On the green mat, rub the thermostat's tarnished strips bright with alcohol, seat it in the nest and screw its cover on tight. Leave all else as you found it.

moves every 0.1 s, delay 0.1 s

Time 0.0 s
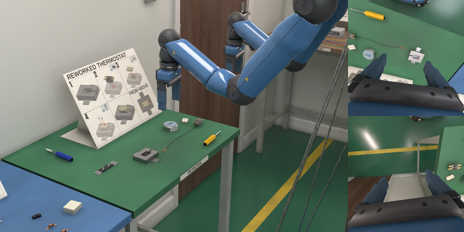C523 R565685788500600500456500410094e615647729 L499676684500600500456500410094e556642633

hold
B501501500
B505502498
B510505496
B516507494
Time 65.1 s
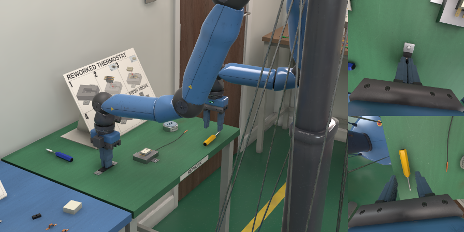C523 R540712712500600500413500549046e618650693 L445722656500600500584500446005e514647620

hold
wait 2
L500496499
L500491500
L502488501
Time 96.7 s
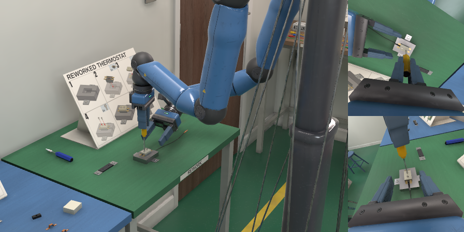C523 R482710681451542424416500554065e579649704 L477692673500600500489500401016e531651617

L500500500500447500500
L500500500500447500500
L500500500500448500500
L500500500500447500500
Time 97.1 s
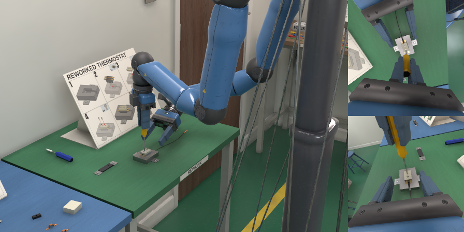C523 R482710681451542424416500554065e579649704 L477693673500600500564500423016e531651617

L500500500500447500500
L500500500500447500500
L500500500500447501500
L500499500500447501500
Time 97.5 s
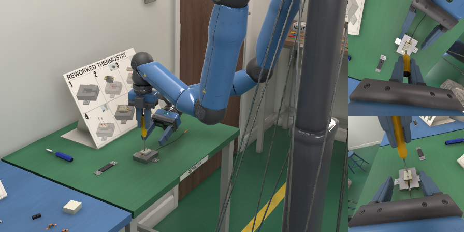C523 R482710681451542424416500554065e579649704 L477693673500600500600500493016e531651617

L500500500500451500500
L500502500500470500500
L500504500
L501503500500507500500
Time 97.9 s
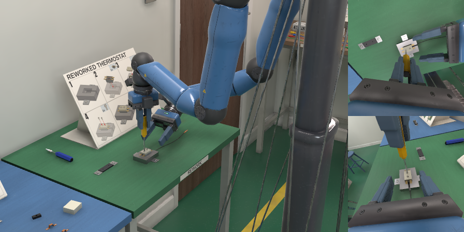C523 R482710681451542424416500554065e579649704 L477693673500600500588500548016e531651617

L500501500500515500500
L500501500500512500500
hold
hold
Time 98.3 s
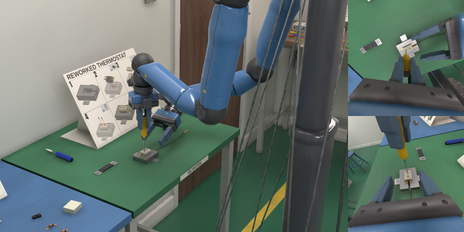C523 R482710681451542424416500554065e579649704 L477694673500600500594500535016e531651617

L500502500500522500500
L500502500500544500500
L500502500500551500500
L500502500500552500500
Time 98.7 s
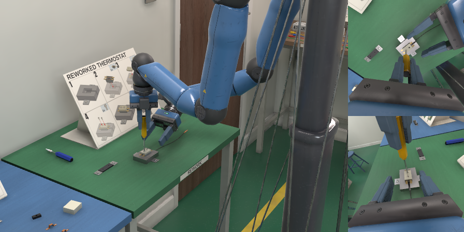C523 R483710681451542424416500554065e579649704 L477694673500600500600500494016e531651617

L500502500500552500500
L500502500500553500500
L500502500500553500500
L500502500500552500500
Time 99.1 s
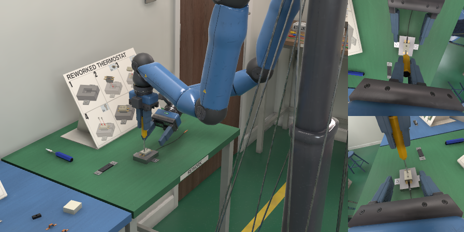C523 R483710681451542424416500554065e579649704 L477694673500600500567500426016e531651617

L500502500500552500500
L500502499500553500500
L500502499500553500500
L500502500500552500500
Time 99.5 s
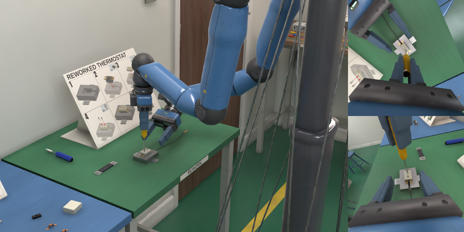C523 R483710681451542424416500554065e579649704 L477694673500600500495500400016e531651616

L500502500500552500500
L500502500500552500500
L500502500500552500500
L500502500500553500500
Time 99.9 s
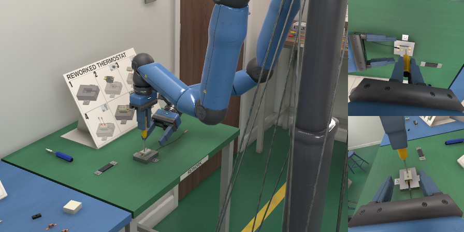C523 R482710681451542424416500554065e579649704 L477694673500600500427500432016e531651616

L500502500500553500500
L500502500500552500500
L500502500500552500500
L500502500500552500500
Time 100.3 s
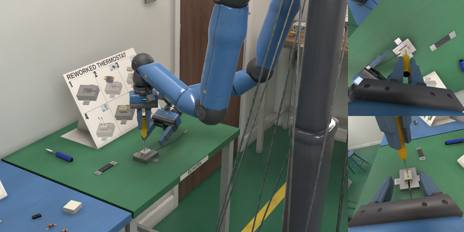C523 R482710681451542424416500554065e579649704 L477694673500600500400500504016e531651617

L500502500500553500500
L500502500500553500500
L500502500500552500500
L500501500500549500500
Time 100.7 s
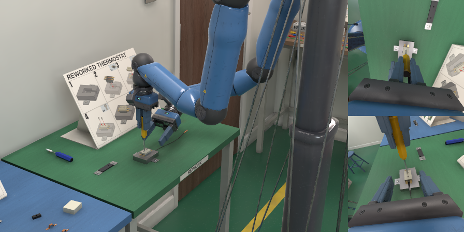C523 R482710681451542424416500554065e579649704 L477694673500600500431500573016e531651617

L500498500500531500500
L500496500500508500500
L500496500500480500500
L500498500500458500500
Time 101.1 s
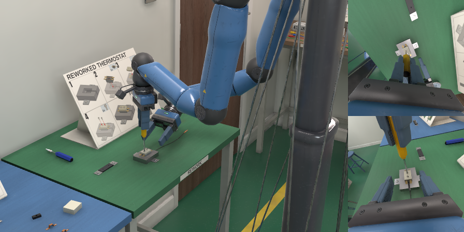C523 R482710681451542424416500554065e579649704 L476693673500600500457500590016e531651617

L501499500500449500500
L501500500500447500500
L500500500500447500500
L500500499500447500500
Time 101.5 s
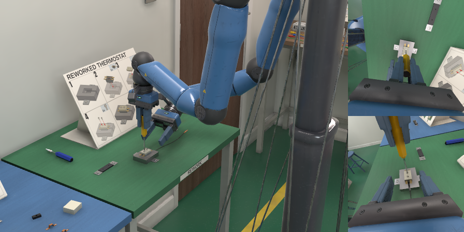C523 R482710681451542424416500554065e579649704 L477693673500600500406500535016e531651617

L500500499500447500500
L500500500500447500500
L500499500500447500500
L501499500500447500500
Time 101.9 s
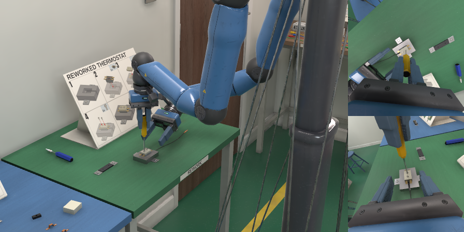C523 R482710681451542424416500554065e579649704 L477693673500600500410500456016e531651617

L501500500500447500500
L500500500501447500500
L500500500501447500500
L500500500500447500500
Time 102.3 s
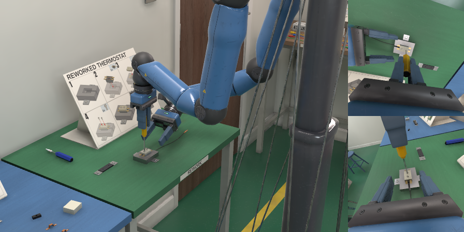C523 R482710681451542424416500554065e579649704 L477693673500600500460500408016e531651617

L500500500500447500500
L500500501500447500500
L500500500500447500500
L500499500500447500500
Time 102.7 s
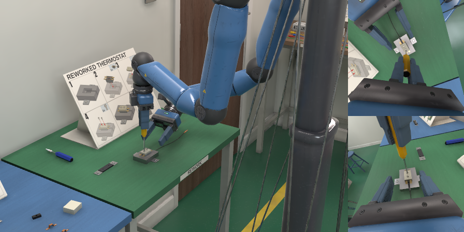C523 R482710681451542424416500554065e579649704 L477693673500600500547500412016e531651617

L500499500500447500500
L500500500500447500500
L500500500500447500500
L500500500500447500500
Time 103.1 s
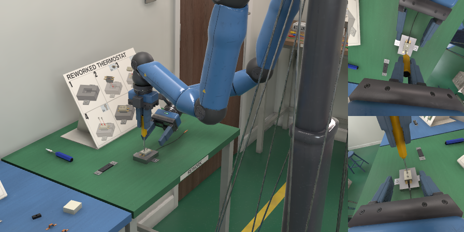C523 R482710681451542424416500554065e579649704 L477693673500600500596500473016e531651617

L500500500500447500500
L500500500500451500500
L501502500500469501500
L501504500500490501500
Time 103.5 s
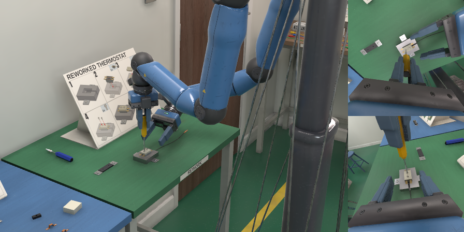C523 R482710681451542424416500554065e579649704 L476693673500600500589500545016e531651617

L500503500500507500500
L500502500500515500500
L500502500500512500500
hold
